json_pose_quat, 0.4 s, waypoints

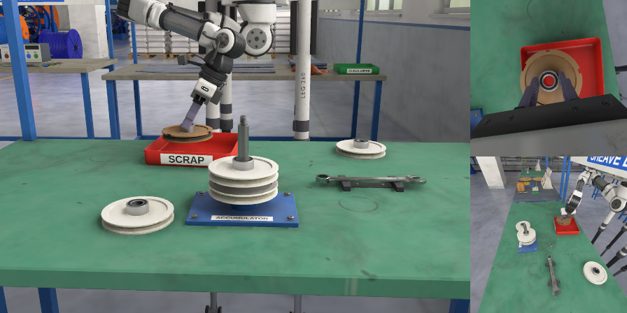R 561 -136 96, 7 -48 -87, -99 -11 -2, 39. Base. Camera 1656 139 358, -94 -13 -30, -14 99 -1
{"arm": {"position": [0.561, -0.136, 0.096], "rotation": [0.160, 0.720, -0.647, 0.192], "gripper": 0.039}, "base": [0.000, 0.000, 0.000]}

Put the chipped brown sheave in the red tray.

{"arm": {"position": [0.557, -0.132, 0.095], "rotation": [0.162, 0.720, -0.647, 0.191], "gripper": 0.000}}
